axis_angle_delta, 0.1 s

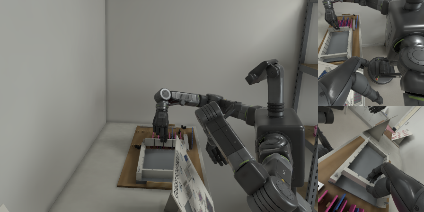R 531 -141 91, 0 0 -100, -21 98 0, 8, tips 15 34 124, 24 57 126, 6 57 125, -10 43 56, -22 41 51. L 188 278 202, -58 4 -81, -36 89 30, 96, tips 15 12 123, 21 -106 124, 4 -106 125, -13 -107 122, -28 -104 102. Base. Camera 196 1338 659, 23 -94 -25, -97 -25 4

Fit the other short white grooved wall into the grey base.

right position: 0.0 -0.1 -0.8; gripper: 0.0; thumb: 0.2 1.0 -0.4; index: -0.2 -0.6 -0.2; middle: -0.1 -0.6 -0.3; ring: 0.0 0.0 0.0; little: 0.0 0.0 0.0
left position: 0.0 0.0 0.0
base: 0.0 0.0 0.0
